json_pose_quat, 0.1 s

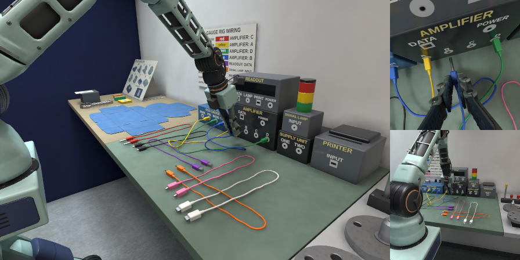R 697 25 60, 41 0 -91, 0 -100 -1, 12. Base. Camera 131 -537 355, 54 77 -35, 81 -58 -3
{"arm": {"position": [0.697, 0.025, 0.060], "rotation": [0.003, -0.978, 0.001, -0.210], "gripper": 0.012}, "base": [0.000, 0.000, 0.000]}

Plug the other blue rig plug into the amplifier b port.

{"arm": {"position": [0.698, 0.025, 0.060], "rotation": [0.003, -0.978, 0.002, -0.210], "gripper": 0.000}}
